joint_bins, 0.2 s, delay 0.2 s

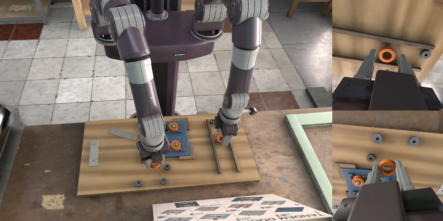R joints -16 50 21 71 2 37 -1, 519 -53 79, 0 2 -100, 27 -96 -2, 37. L joints 4 37 34 95 -1 14 -94, 418 217 48, 0 0 -100, -100 0 0, 52. Torso joints 776. Base. Camera 938 -75 899, -61 8 -79, 10 100 3

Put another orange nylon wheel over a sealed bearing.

126 127 129 129 136 143 49 73 128 128 128 128 128 128 128 141 128 128 128 128
